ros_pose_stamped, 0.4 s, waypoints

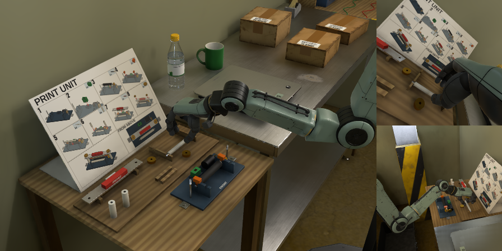R 608 -267 25, 17 -20 -97, 64 -72 26, 33, tips 20 31 149, 30 83 150, 8 82 150, -13 48 80. Base. Camera 815 840 813, -17 -81 -56, -98 22 -2
pose: {position: {x: 0.6081, y: -0.2666, z: 0.0248}, orientation: {x: 0.927, y: 0.350, z: 0.045, w: 0.124}}
gripper: {position: 0.0326}
thumb: {thumb_x: 0.0197, thumb_y: 0.0308, thumb_z: 0.1487}
index: {index_x: 0.0304, index_y: 0.0825, index_z: 0.1496}
middle: {middle_x: 0.0078, middle_y: 0.0825, middle_z: 0.1495}
ring: {ring_x: -0.0132, ring_y: 0.0483, ring_z: 0.0798}
base: {forward: 0.0000, left: 0.0000, turn_left: 0.000}

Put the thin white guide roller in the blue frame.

pose: {position: {x: 0.6081, y: -0.2656, z: -0.0022}, orientation: {x: 0.928, y: 0.349, z: 0.051, w: 0.122}}
gripper: {position: 0.0232}
thumb: {thumb_x: 0.0196, thumb_y: 0.0381, thumb_z: 0.1477}
index: {index_x: 0.0309, index_y: 0.0780, index_z: 0.1496}
middle: {middle_x: 0.0078, middle_y: 0.0774, middle_z: 0.1491}
ring: {ring_x: -0.0132, ring_y: 0.0483, ring_z: 0.0784}
